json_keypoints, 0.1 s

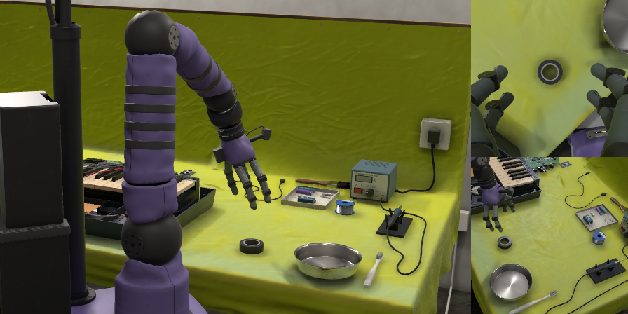R 376 243 141, 32 -1 -95, -3 -100 0, 95, tips 19 -56 147, 18 56 147, -18 55 146, -18 -55 146. Camera -348 -1314 672, 39 89 -25, 92 -40 2
{"arm": {"points": [336.7, 244.3, 254.3, 377.4, 300.6, 140.7, 373.7, 185.5, 140.8], "thumb": [18.6, -55.6, 146.6], "index": [18.4, 55.6, 146.7], "middle": [-18.4, 55.5, 146.5], "ring": [-18.4, -55.3, 146.4]}}

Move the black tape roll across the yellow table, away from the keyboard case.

{"arm": {"points": [335.7, 244.9, 254.0, 376.3, 301.4, 140.5, 372.7, 185.9, 140.5], "thumb": [18.6, -55.7, 146.5], "index": [18.4, 55.9, 146.7], "middle": [-18.4, 55.1, 146.8], "ring": [-18.4, -54.9, 147.2]}}
